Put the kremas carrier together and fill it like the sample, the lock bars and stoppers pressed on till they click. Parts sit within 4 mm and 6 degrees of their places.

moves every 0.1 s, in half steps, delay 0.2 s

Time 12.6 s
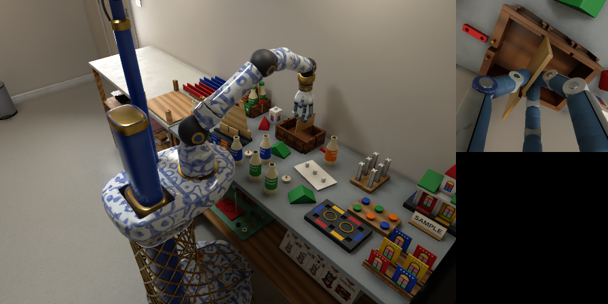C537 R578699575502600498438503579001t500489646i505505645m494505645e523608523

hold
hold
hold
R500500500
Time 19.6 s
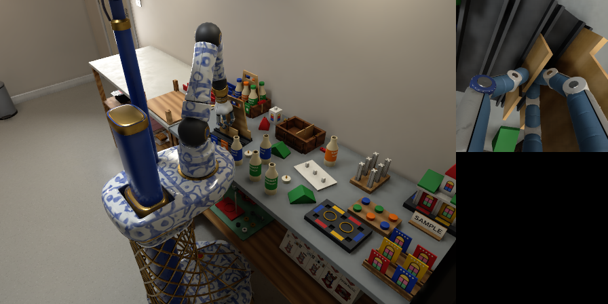C537 R487717597509599509570487570001t500488647i506505646m495504646e476590543

hold
Rm514490490
hold
R501494498
R499474497m515490489
R500452494502496501500
R507446479499484502500
R515452465497472501500
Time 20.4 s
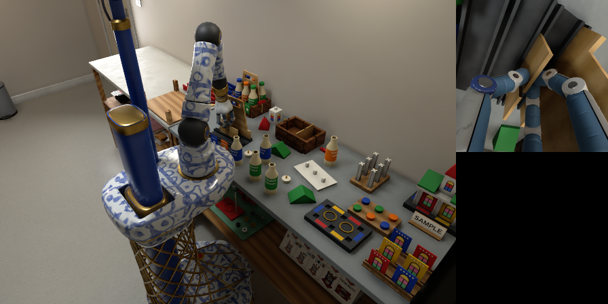C537 R487713597509599510570487571001t500488646i506504646m495504646e476587539

R525456456497466501500
R534458449497464503500
R545460454497464503500
R552460463497464501500
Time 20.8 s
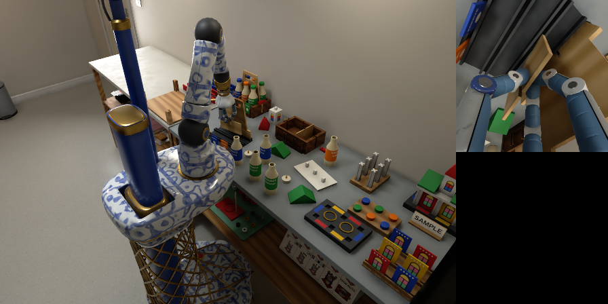C537 R491703588506599510553488584001t500488646i506504646m495504646e479581526

R560462471497462501500
R566466478497464501500
R573472485497464501500
R579478492496464500500
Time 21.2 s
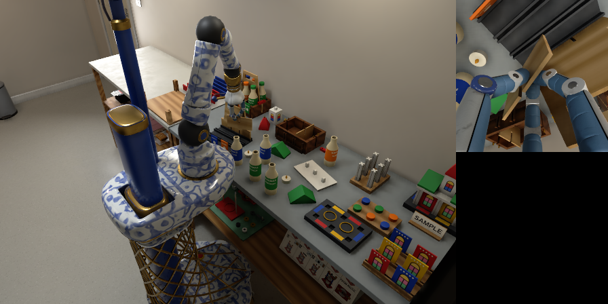C537 R503694580503599510528490595001t500488646i506504646m495504646e482578517

R585486499496464500500
R589494505498464499500
R596502510498464499500
R599510513496464498500
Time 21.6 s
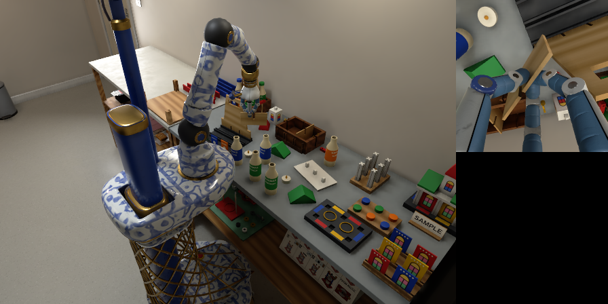C537 R521690579500600508502492600001t500488646i506504646m495504646e491582516

R597514517497464497500
R596516519499464497500
R593518517499464497500
R593518517499464497500
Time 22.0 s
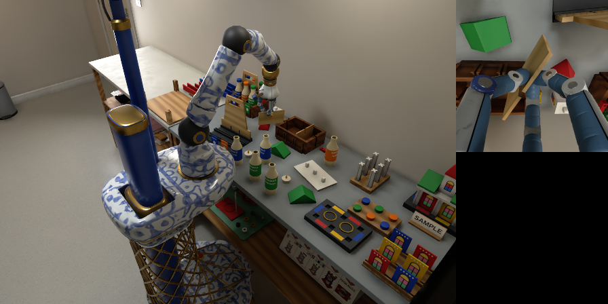C537 R542692582498600505474494596001t500488646i506504646m495504646e506591521

R584518516499464497500
R575518517499466497500
R559520514499472497500
R541518511500478496500
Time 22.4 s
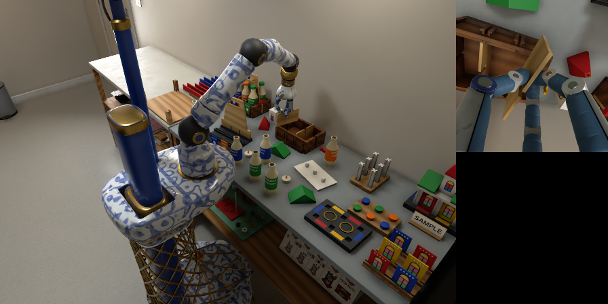C537 R562696585497600503449496586001t500488646i506504646m495504646e518604525

R519510506
R504502502501496498500
hold
hold
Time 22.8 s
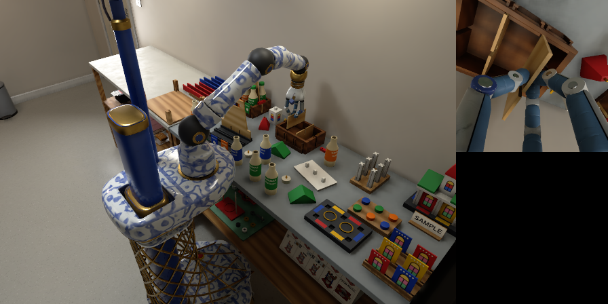C537 R569699587499600503438497579001t500488646i506504646m495504646e522609527

R500500500
R500504500501500498500
R499506502503500497500
R499508502
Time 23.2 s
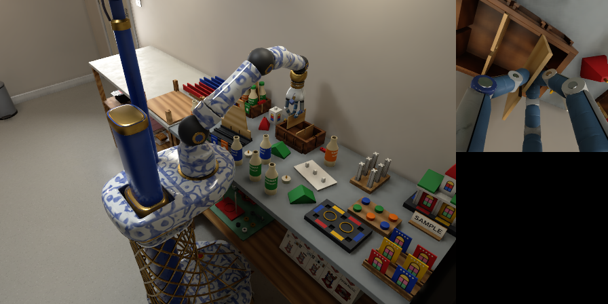C537 R569699587499600503438497578001t500488646i506504646m495504646e522609527

R500508500
R500510500
R500508500
R500508500
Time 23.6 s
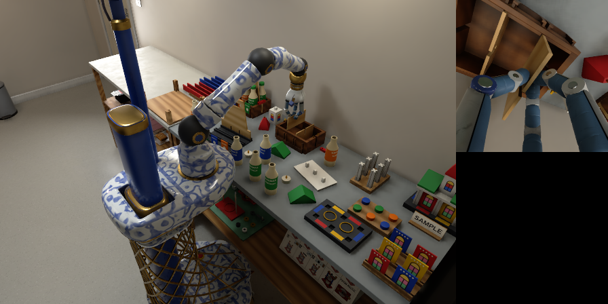C537 R569701587500600504438497578001t500488646i506504646m495504646e522609526

R500508500
hold
hold
hold
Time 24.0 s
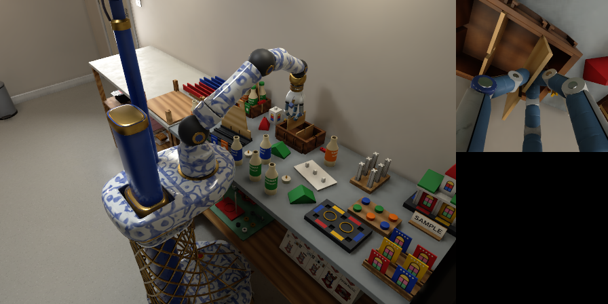C537 R569703587500600504438497578001t500488646i506504646m495504646e522610527

R501520498
R501540498
R500546500
R498542499t500510495i489493493m511493493
R498530499t500504499i496498498m504497498
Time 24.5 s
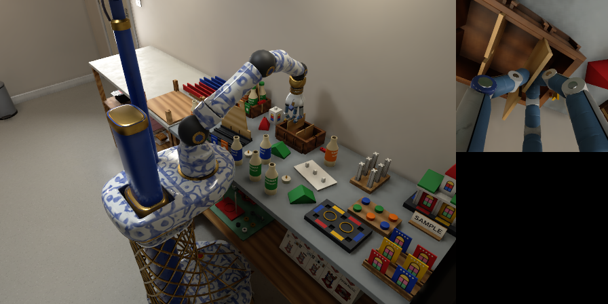C537 R569709587500600504438497578001t500488646i506504646m495504646e524612528

R500522500t500499500i501500500m499500500
R500512500t500499500i501500500m499501500
Rt500499499i502501499m499501499
Rt500498499m498501499
